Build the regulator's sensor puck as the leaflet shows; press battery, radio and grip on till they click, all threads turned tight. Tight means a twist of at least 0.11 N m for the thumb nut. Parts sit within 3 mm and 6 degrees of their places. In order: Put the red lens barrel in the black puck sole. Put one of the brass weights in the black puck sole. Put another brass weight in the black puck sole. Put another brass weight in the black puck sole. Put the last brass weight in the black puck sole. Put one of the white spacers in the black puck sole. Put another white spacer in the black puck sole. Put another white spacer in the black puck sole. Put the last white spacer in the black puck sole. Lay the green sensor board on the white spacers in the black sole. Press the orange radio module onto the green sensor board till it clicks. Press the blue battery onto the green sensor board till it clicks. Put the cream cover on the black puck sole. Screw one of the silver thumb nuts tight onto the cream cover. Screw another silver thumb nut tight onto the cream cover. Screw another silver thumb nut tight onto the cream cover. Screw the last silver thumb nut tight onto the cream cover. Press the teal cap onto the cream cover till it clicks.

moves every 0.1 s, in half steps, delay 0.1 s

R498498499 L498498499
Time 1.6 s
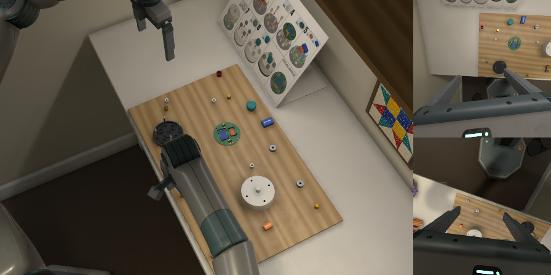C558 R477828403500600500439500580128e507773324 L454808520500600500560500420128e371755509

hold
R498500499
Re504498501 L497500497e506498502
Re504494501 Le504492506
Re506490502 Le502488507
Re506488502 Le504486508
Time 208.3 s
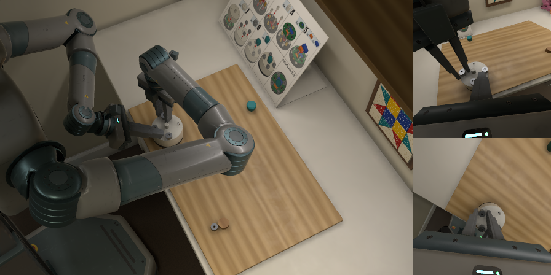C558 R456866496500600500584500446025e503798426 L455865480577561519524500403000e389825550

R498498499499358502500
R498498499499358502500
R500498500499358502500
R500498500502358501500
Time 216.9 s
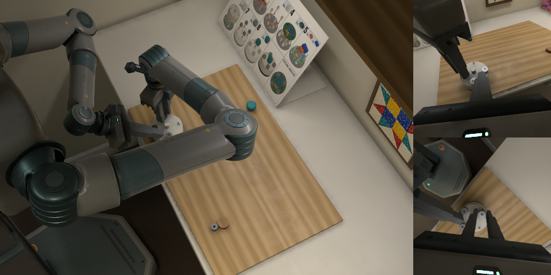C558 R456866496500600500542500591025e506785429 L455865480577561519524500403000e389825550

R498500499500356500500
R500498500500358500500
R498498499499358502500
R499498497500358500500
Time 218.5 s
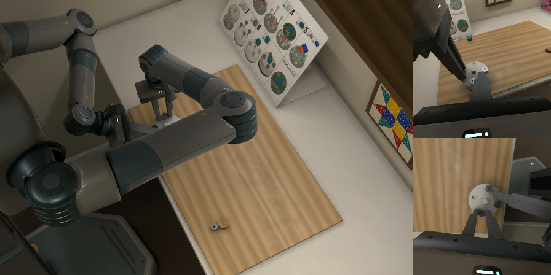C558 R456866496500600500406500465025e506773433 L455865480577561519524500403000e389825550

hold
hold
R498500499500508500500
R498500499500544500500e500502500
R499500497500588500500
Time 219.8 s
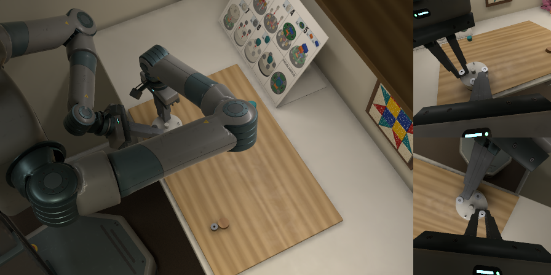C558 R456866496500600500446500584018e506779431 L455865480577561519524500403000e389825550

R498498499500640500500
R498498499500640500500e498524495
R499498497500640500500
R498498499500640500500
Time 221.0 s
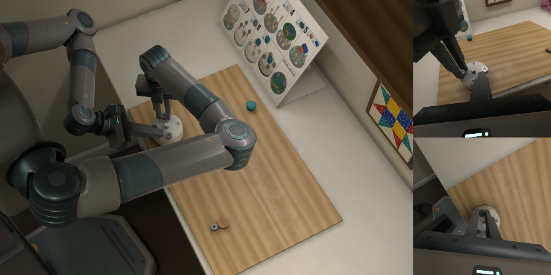C558 R456866496500600500597500476018e504795427 L455865480577561519524500403000e389825550

R499498497498640499500
R498498499498640499500
R498500499498642499500e486536497
R498498499501642498500
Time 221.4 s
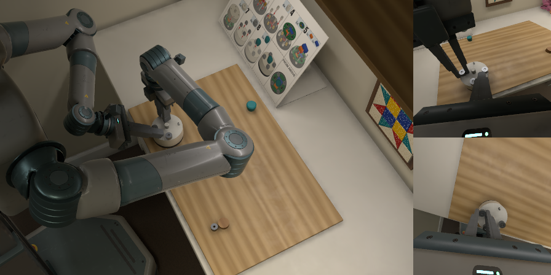C558 R456866496500600500551500414019e503801426 L455865480577561519524500403000e389825550

R498500499501642498500
R499500497501632498500
R499500497498596499500
R499500497498554499500
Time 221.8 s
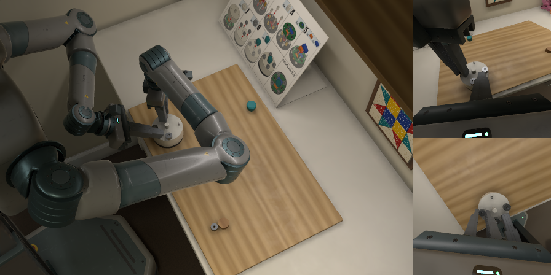C558 R456866496500600501475501403019e500808425 L455865480577561519524500403000e389825550

hold
hold
hold
hold
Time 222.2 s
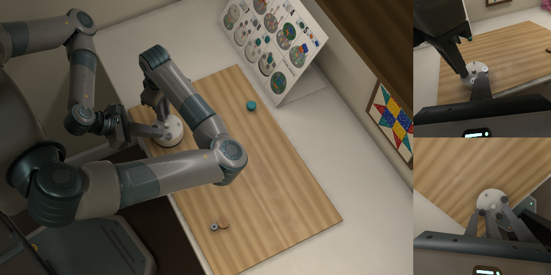C558 R456866497500600500453500412019e499810425 L455865480577561519524500403000e389825550

R500500496500500500510
R500500496500500500506
hold
hold
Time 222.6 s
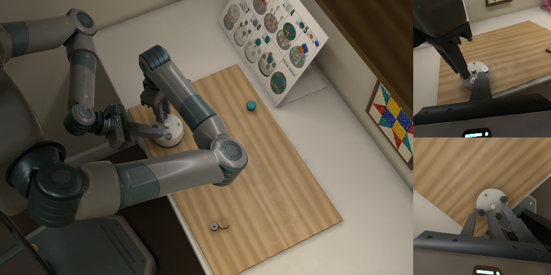C558 R456866496500600500453500412029e499810425 L455865480577561519524500403000e389825550

R500492500
R500482500
R498472499
R499468497
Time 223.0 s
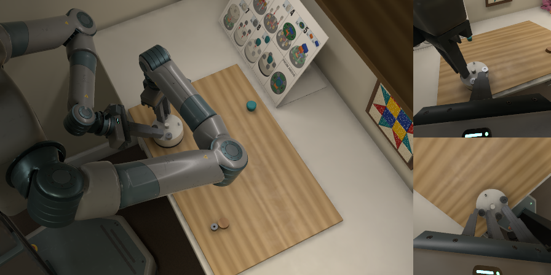C558 R456865496500600500453500412025e499809425 L455865480577561519524500403000e389825550

R501472496500498500500
R511482493500496500500
R523492483500492500500
R535498470499488502500
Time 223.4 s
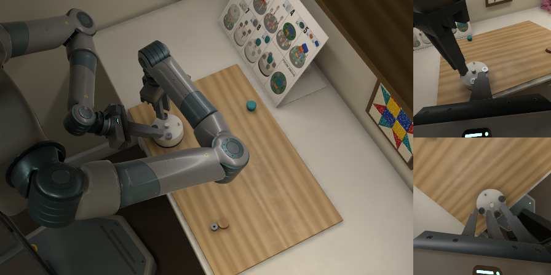C558 R456861496500600500454500411025e500807425 L455865480577561519524500403000e389825550

R545498448499482502500
R551498425500474500500
R555498403500468500500
R556500384500464500500
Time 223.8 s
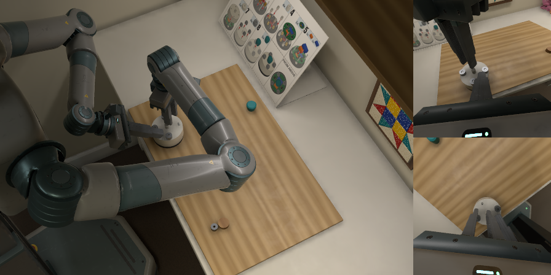C558 R463861489500600500462500408025e505806417 L455865480577561519524500403000e389825550

R553500370500462500500e541476362
R549500363500460500500
R544500359500460500500
R542502358497460501500
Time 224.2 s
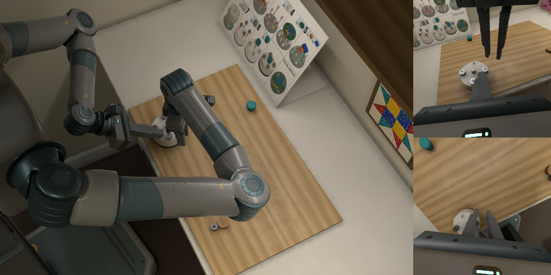C558 R472861470500600501482501402025e512802395 L455865480577561519524500403000e389825550

R542508358497460501500
R542514358498460499500
R544520359500460500500e484462332
R544524359500460500500e474456336
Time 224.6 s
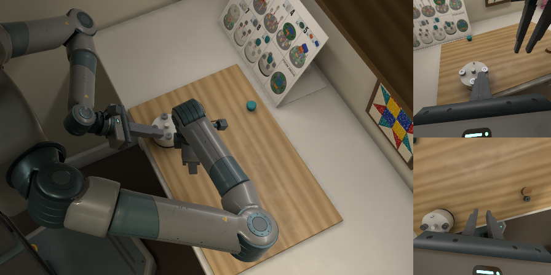C558 R480862446500600500505500400025e513798369 L455865480577561519524500403000e389825550

R545526363500460500500
R543528373498462499500
R539526389498466499500
R532524408498472499500
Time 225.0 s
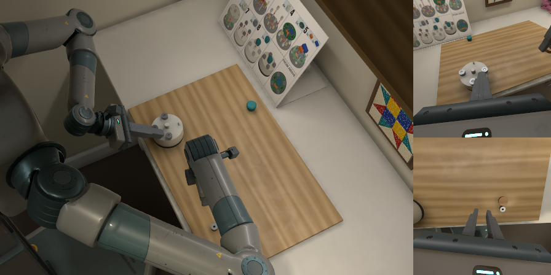C558 R487866424500600501528501404025e508791342 L455865479577561519524500403000e389825550

R524520430500480500500
R516514451500486500500
R509508471
hold
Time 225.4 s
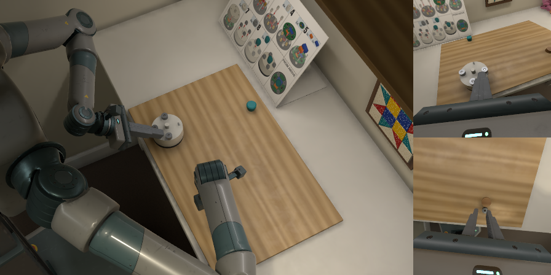C558 R492870410500600500540500409025e502787328 L455865479577561519524500403000e389825550

R501500496
hold
hold
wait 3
R497498503
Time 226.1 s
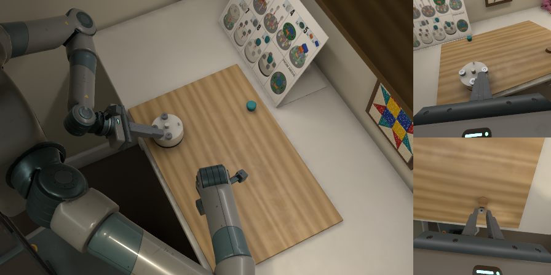C558 R493871409500600500542500409025e502786326 L455865479577561519524500403000e389825550

hold
hold
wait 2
R497516503500498500500
R495534502
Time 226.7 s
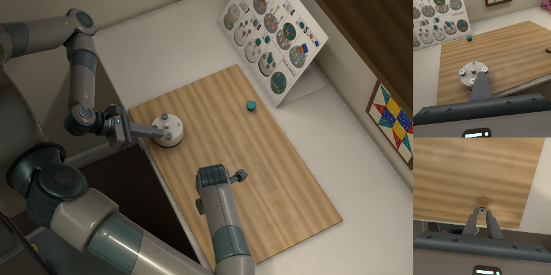C558 R493871409500600500542500409025e502786326 L455865479577561519524500403000e389825550

R495542502
R497536501
R497522501
hold
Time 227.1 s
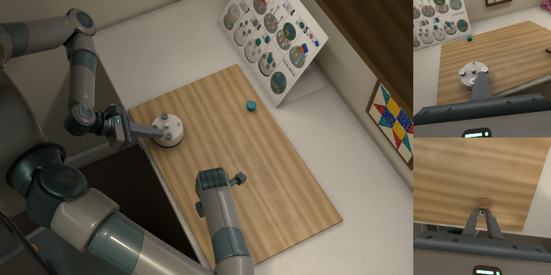C558 R493877409500600500542500409025e502789328 L455865479577561519524500403000e389825550

hold
R497498501500500500489
hold
hold
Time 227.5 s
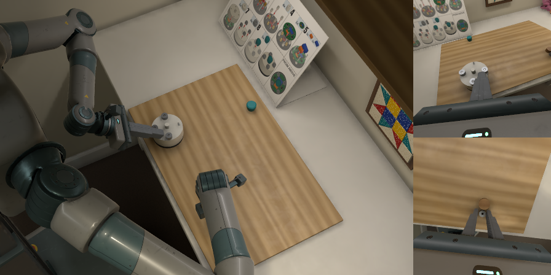C558 R493878409500600500542500409019e502789328 L455865479577561519524500403000e389825550

hold
R498498499500500500494
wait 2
R497482501
R497464501
R498438506500498500500
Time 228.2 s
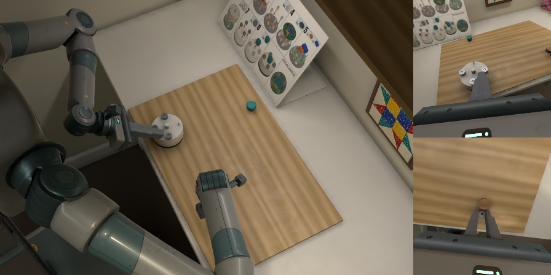C558 R493878409500600500543500409019e502789328 L455865479577561519524500403000e389825550

R497420507498494499500e511468504
R494418517498488499500e517470513
R489428524498480499500
R487454536500472500500
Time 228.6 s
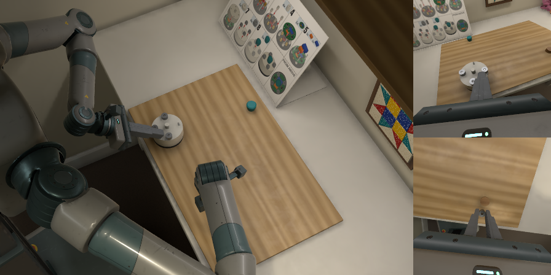C558 R493867410500600500545500411019e503785328 L455865479577561519524500403000e389825550

R483474545500464500500
R482490553500458500500
R481496557500452500500
R479498561500450500500
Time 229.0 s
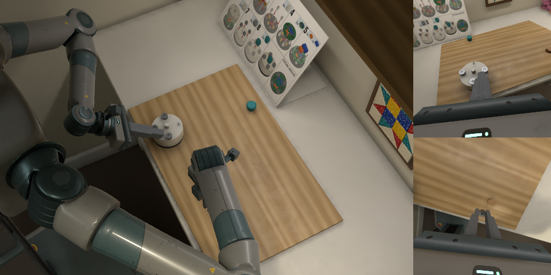C558 R490861417500600500560500420019e506785334 L455865479577561519524500403000e389825550

R477500562500450500500
R477500562500450500500
R479498563502450501500e522510572
R479498563502450501500e520508572
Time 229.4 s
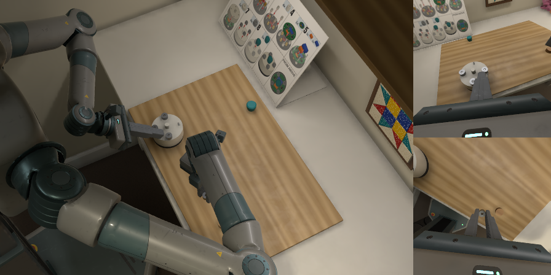C558 R487861426500600500580500441019e511788346 L455865480577561519524500403000e389825550

R479498563502450501500e519504573
R478498560500450500500
R479498561500450500500
R479498561500450500500
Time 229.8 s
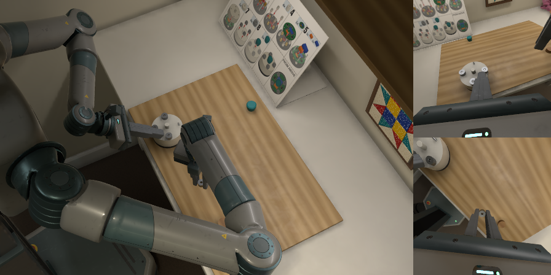C558 R484861437500600500594500466019e514789358 L455865479577561519524500403000e389825550

R479498563500450500500
R479498563500450500500
R477498562500448500500
R478498560502448501500
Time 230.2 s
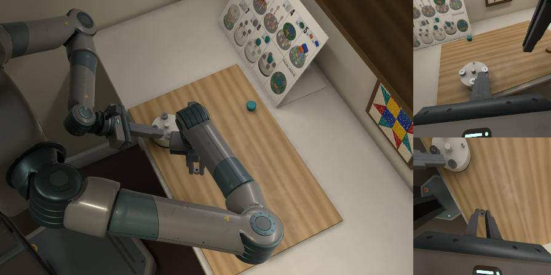C558 R481861447500600500600500494019e516790370 L455865480577561519524500403000e389825550

R478498560502450501500
R479498561502450501500
R479498563500450500500
R479498563500450500500
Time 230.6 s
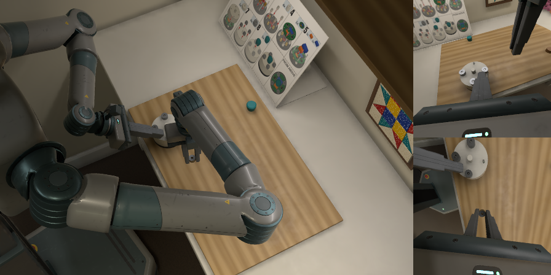C558 R477861456500600500597500523019e516791381 L455865480577561519524500403000e390825550

R479498563501450498500
R479498561503450499500e496488569
R479498561502450501500e494488568
R479498561502450501500
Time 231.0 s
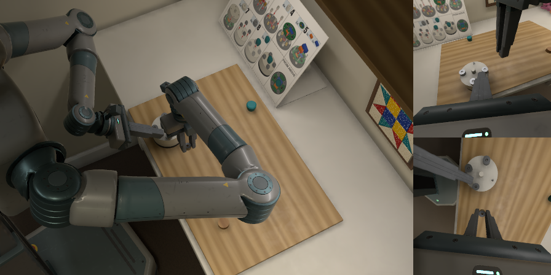C558 R474861467500600500587500550019e516791393 L455865480577561519524500403000e390825550

R478500560500450500500
R479498561500450500500
R479498561500450500500
R481498557500452500500
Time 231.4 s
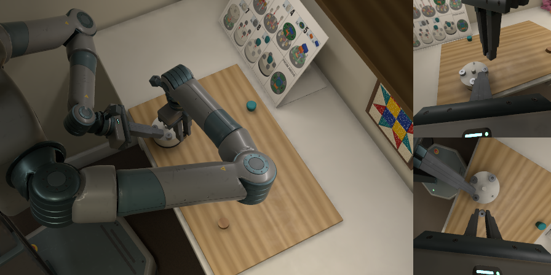C558 R471861477500600500569500572019e514789404 L455865480577561519524500403000e389825550

R480498552502456501500
R483498545502462501500
R487498536502470501500
R491498524501478498500
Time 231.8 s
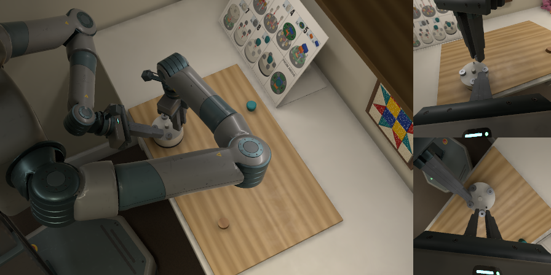C558 R468861486500600500548500588019e512788414 L455865480577561519524500403000e389825550

R494498515501486498500
R496498509500492500500
R499498504500496500500
hold
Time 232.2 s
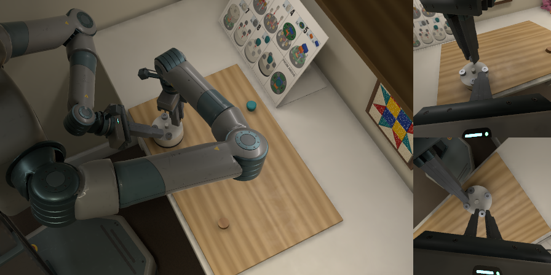C558 R467861489500600500538500592019e511787417 L455865480577561519524500403000e389825550

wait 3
R499500497
hold
hold
R499498497
hold
hold
R501506498
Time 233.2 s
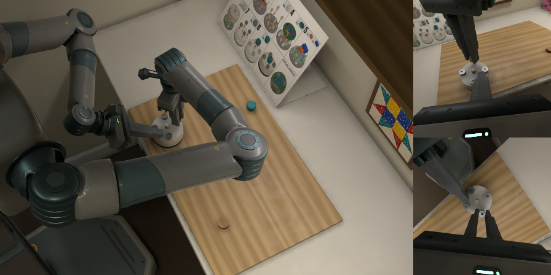C558 R467861489500600500538500593019e511787417 L455865480577561519524500403000e389825550

R501514498
R499522497
R499522497
R498518499
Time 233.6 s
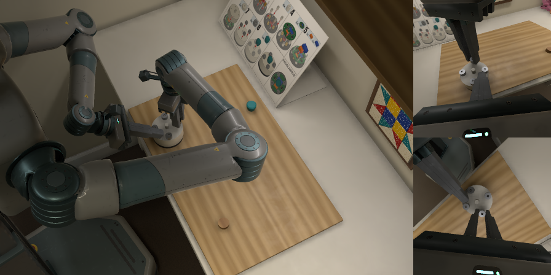C558 R467863489500600500538500593019e511788417 L455865480577561519524500403000e389825550

R498516499500506500500
R498510499500542500500
R499506497500584500500
R499500497500616500500
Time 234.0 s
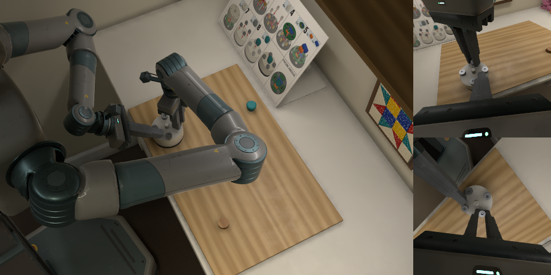C558 R467866489500600500548500588019e510791417 L455865480577561519524500403000e389825550

R499500497500630500500
R499500497500632500500
R498500499498634499500
R498500499498634499500
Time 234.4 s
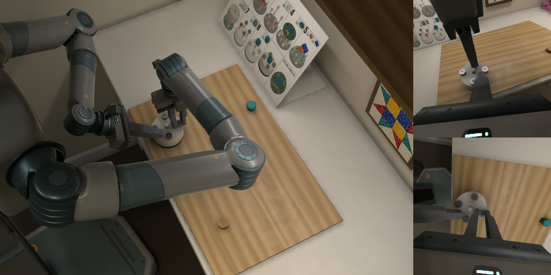C558 R467866489500600500594500535019e509796415 L455865480577561519524500403000e389825550

R498500499498634499500
R498500499501634498500
R499500497501634498500
R499500497501634498500
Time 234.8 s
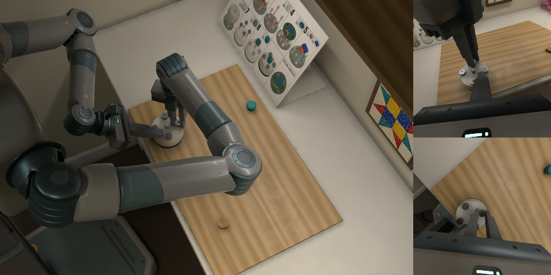C558 R467866489500600500592500460019e507802415 L455865480577561519524500403000e389825550

R499500497498634499500e486534497
R499500497498634499500
R499500497498634499500
R499500497498634499500
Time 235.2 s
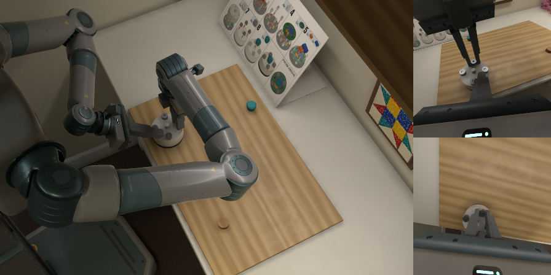C558 R467866489500600500539500408019e505808414 L455865480577561519524500403000e389825550

R499500497498634499500
R499500497498634499500
R499500497498626499500
R499500497498590499500
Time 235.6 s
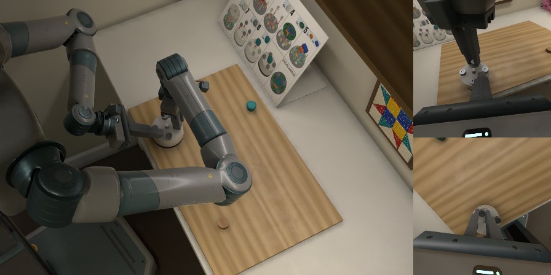C558 R467866489500600500465500406019e501815413 L455865480577561519524500403000e389825550

R499500497498550499500
hold
hold
hold
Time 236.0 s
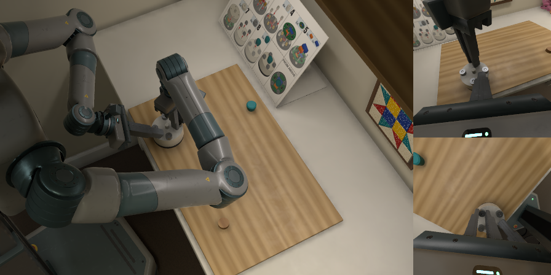C558 R467866489500600500438500422019e499819413 L455865480577561519524500403000e389825550

hold
R499500497500500500510
R499500497500500500506
hold
R498498499
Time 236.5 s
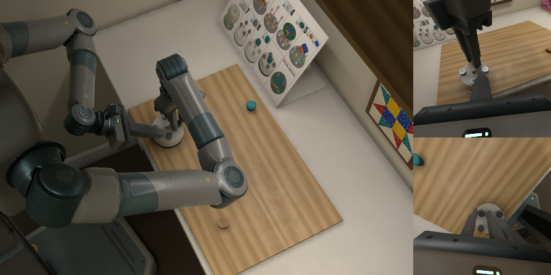C558 R467866489500600500438500422027e499819413 L455865480577561519524500403000e389825550

R497498501500474500500e518468503
R497498501500432500500e530444505
R500496500500392500500
R501498498499368502500
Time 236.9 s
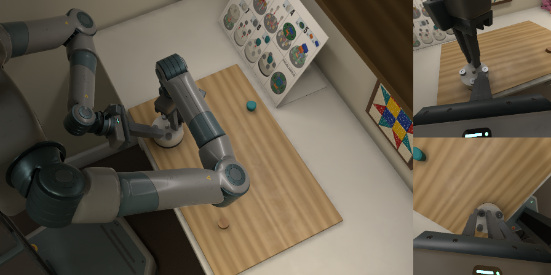C558 R467866489500600500448500415025e501815414 L455865480577561519524500403000e389825550

R501498498499360502500
R500498500501358503500
R498498499501358503500
R498498499502358501500
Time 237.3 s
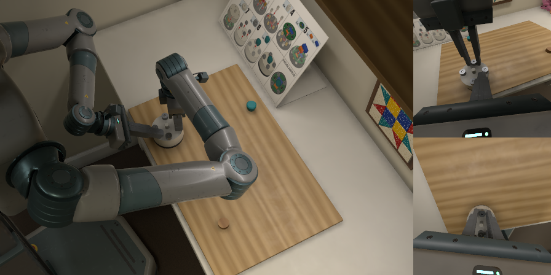C558 R467866489500600499521499402025e505807414 L455865480577561519524500403000e389825550

R499498497502358501500
R498498499502358501500
R500498500500358500500
R498498499499358502500
